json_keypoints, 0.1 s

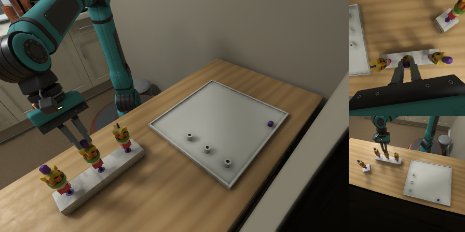R 583 -324 179, 33 7 -94, 19 -98 0, 17. Camera 974 -306 540, -58 42 -70, 63 77 -6
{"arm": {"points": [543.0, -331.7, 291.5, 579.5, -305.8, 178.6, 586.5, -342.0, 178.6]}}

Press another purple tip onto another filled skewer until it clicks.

{"arm": {"points": [542.8, -331.9, 288.0, 580.9, -314.3, 175.2, 584.7, -333.9, 175.2]}}
